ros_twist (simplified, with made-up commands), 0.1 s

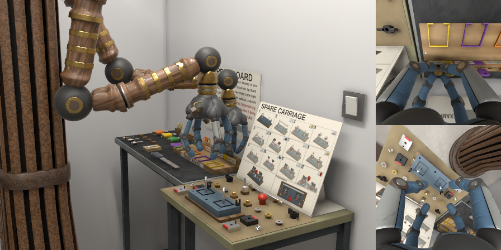R 374 -305 184, 0 0 -100, 10 100 0, 78, tips 0 -49 179, 49 0 179, 0 48 179, -48 0 179. L 656 -27 76, 9 -1 -100, -70 71 -7, 20, tips 0 20 179, 20 0 179, 0 -20 179, -20 0 179. Base. Camera -354 -1538 598, 46 86 -23, 88 -47 0

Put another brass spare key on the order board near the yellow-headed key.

right_twist: {linear: {x: 0.000, y: 0.000, z: 0.000}, angular: {x: 0.00, y: 0.00, z: 0.00}}
right_gripper: {position: 0.078}
right_thumb: {thumb_x: 0.000, thumb_y: 0.000, thumb_z: 0.000}
right_index: {index_x: 0.000, index_y: 0.000, index_z: 0.000}
right_middle: {middle_x: 0.000, middle_y: 0.000, middle_z: 0.000}
right_ring: {ring_x: 0.000, ring_y: 0.000, ring_z: 0.000}
left_twist: {linear: {x: 0.006, y: 0.027, z: 0.059}, angular: {x: 0.00, y: 0.00, z: 0.00}}
left_gripper: {position: 0.020}
left_thumb: {thumb_x: 0.000, thumb_y: 0.000, thumb_z: 0.000}
left_index: {index_x: 0.000, index_y: 0.000, index_z: 0.000}
left_middle: {middle_x: 0.000, middle_y: 0.000, middle_z: 0.000}
left_ring: {ring_x: 0.000, ring_y: 0.000, ring_z: 0.000}
cmd_vel: {linear: {x: 0.000, y: 0.000}, angular: {z: 0.00}}
